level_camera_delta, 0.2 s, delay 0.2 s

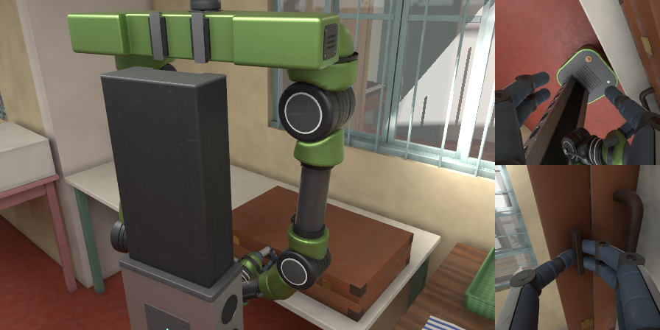R 69 825 1137, 63 31 71, -20 95 -23, 2, tips 0 -9 142, 12 11 145, -12 11 145. L -141 746 1210, -17 98 -11, 97 18 17, 69, tips 0 44 145, 12 -43 147, -12 -42 146. Base. Camera 1699, -1 39 92, 100 2 0

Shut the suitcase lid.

R500506501500500500498t500510496i500481490m500484492 L500500500500500500501t500500500i500500500m500499500
